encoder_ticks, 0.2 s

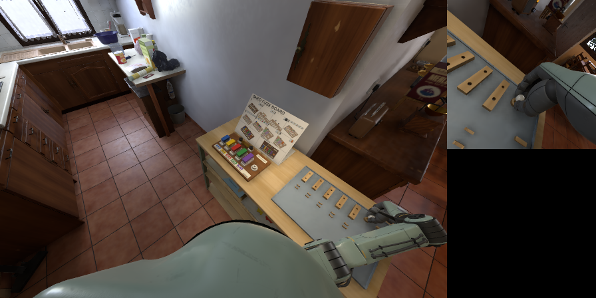R joints 59 39 63 19 -71 -32, 526 -575 870, 0 0 -100, 88 -47 0, 12, tips 19 41 149, 31 71 150, 8 72 150, -14 50 71. Torso joints 637. Base. Camera 104 24 1614, 62 21 -76, 32 -95 0
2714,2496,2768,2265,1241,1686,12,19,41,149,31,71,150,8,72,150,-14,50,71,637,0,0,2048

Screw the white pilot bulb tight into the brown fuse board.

2711,2496,2803,2259,1208,1701,0,20,53,145,30,64,148,8,67,147,-14,51,69,637,0,0,2048
